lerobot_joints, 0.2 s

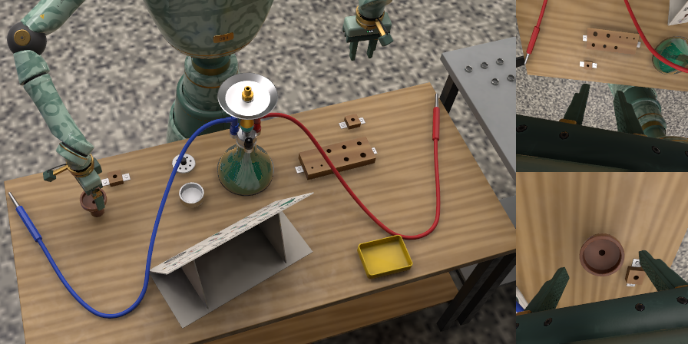R joints 42 62 -73 78 92 -68 107, 385 -459 113, -1 1 -100, -95 -31 1, 102. L joints 79 67 -72 122 130 -121 -93, 377 307 412, 0 1 -100, -14 -99 -1, 36. Torso joints 449. Base. Camera 1442 -379 1719, -51 20 -84, 32 95 3
{"right_j1.pos": 41.8, "right_j2.pos": 62.3, "right_j3.pos": -72.8, "right_j4.pos": 78.0, "right_j5.pos": 91.8, "right_j6.pos": -68.1, "right_j7.pos": 107.4, "right_grip.pos": 93, "left_j1.pos": 79.4, "left_j2.pos": 66.8, "left_j3.pos": -72.2, "left_j4.pos": 121.5, "left_j5.pos": 129.6, "left_j6.pos": -121.3, "left_j7.pos": -92.6, "left_grip.pos": 33, "t1.pos": 449.4, "forward.pos": 0.0, "left.pos": 0.0, "turn_left.pos": 0.0}

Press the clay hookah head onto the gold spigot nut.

{"right_j1.pos": 41.2, "right_j2.pos": 61.1, "right_j3.pos": -73.1, "right_j4.pos": 76.7, "right_j5.pos": 89.8, "right_j6.pos": -66.8, "right_j7.pos": 108.0, "right_grip.pos": 93, "left_j1.pos": 79.4, "left_j2.pos": 66.8, "left_j3.pos": -72.2, "left_j4.pos": 121.5, "left_j5.pos": 129.6, "left_j6.pos": -121.3, "left_j7.pos": -92.6, "left_grip.pos": 33, "t1.pos": 449.4, "forward.pos": -0.1, "left.pos": 0.0, "turn_left.pos": 0.0}
